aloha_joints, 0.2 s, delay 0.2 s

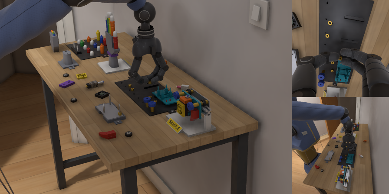R joints 125 20 -119 99 -69 29 149, 773 -50 46, 1 0 -100, 95 30 1, 3, tips 0 -14 158, 15 9 159, -15 13 161. Torso joints 404. Base. Camera 450 -1667 759, 17 89 -42, 98 -21 -5
[2.190, 0.350, -2.080, 1.732, -1.205, 0.514, 2.593, 0.02, 0.000, -0.014, 0.158, 0.015, 0.009, 0.159, -0.015, 0.013, 0.161, 0.404, 0.000, 0.000, 0.000]

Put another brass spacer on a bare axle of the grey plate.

[2.267, 0.447, -2.048, 1.920, -1.220, 0.522, 2.598, 0.00, 0.000, -0.012, 0.157, 0.015, 0.010, 0.160, -0.015, 0.010, 0.159, 0.404, 0.000, 0.000, 0.000]
